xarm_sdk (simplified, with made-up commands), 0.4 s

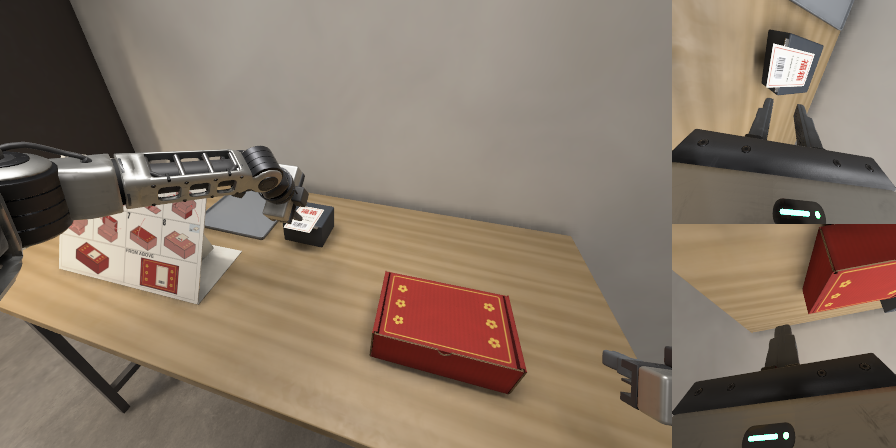R 426 -296 155, 75 11 -65, -12 99 3, 0. L 653 254 168, 63 -3 -78, 78 -4 63, 30. Base. Camera 124 23 542, 78 21 -59, 26 -97 0
right.set_servo_cartesian([426.3, -296.2, 155.0, 177.6, 49.3, -174.7])
right.set_gripper_position(0)
left.set_servo_cartesian([653.0, 254.1, 167.5, 140.9, 0.1, 87.1])
left.set_gripper_position(234)
base.move(0.0, 0.0, 0.0)

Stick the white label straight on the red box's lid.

right.set_servo_cartesian([426.4, -296.4, 154.8, 177.6, 49.3, -174.7])
left.set_servo_cartesian([661.6, 269.6, 168.1, 138.6, 0.1, 87.2])
